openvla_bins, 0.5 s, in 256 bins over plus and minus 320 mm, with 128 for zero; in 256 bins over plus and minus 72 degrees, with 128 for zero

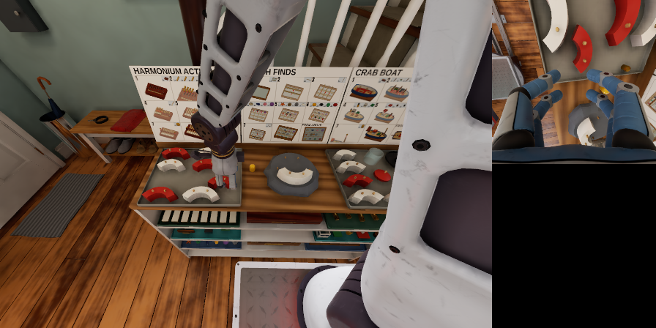R -56 41 554, 1 51 86, 2 -86 51, 39, tips 19 -28 147, 18 27 146, -18 28 146, -18 -28 147. Base. Camera 552, 0 -66 -76

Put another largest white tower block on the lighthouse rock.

94 139 133 136 128 127 78 128 128 128 128 128 128 128 128 128 128 128 128 128 128 128
